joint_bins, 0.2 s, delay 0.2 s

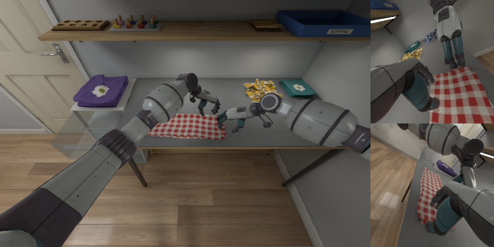R joints 69 58 -70 95 104 -45 -51, 671 -233 873, 5 13 -99, 34 93 14, 50, tips 21 23 153, 30 93 154, 6 93 154. L joints 68 7 -48 64 66 -67 -41, 793 -140 875, 0 -6 -100, -24 97 -6, 49, tips 21 -23 153, 30 -93 154, 6 -93 154. Torso joints 523. Base. Head 0 49. Camera 161 0 1495, 66 0 -75, 0 -100 0

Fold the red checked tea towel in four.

134 122 121 119 133 118 114 107 128 128 128 128 128 128 128 128 128 138 114 119 103 132 128 116 106 128 128 128 128 128 128 128 128 128 128 128 128 128 128 128
